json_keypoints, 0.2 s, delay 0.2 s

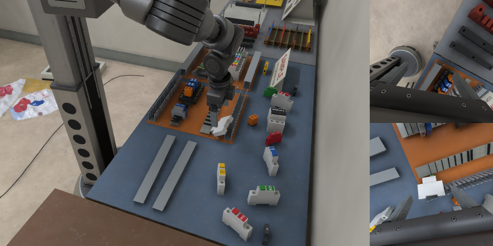R 511 -174 96, 9 10 -99, 20 97 11, 96. L 300 459 173, 0 0 -100, 99 14 0, 110. Base. Camera 558 -937 712, -16 73 -66, 98 22 1
{"right": {"points": [501.1, -185.8, 214.9, 499.7, -230.6, 89.4, 523.1, -117.5, 102.5]}, "left": {"points": [299.9, 459.4, 292.5, 364.0, 468.5, 172.4, 235.3, 450.0, 172.6]}, "base": [0.0, 0.0, 0.000]}

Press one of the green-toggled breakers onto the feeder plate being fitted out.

{"right": {"points": [501.0, -190.2, 212.0, 496.6, -233.7, 86.0, 526.8, -122.4, 100.1]}, "left": {"points": [300.0, 460.3, 291.9, 364.1, 469.4, 171.7, 235.5, 450.9, 172.0]}}
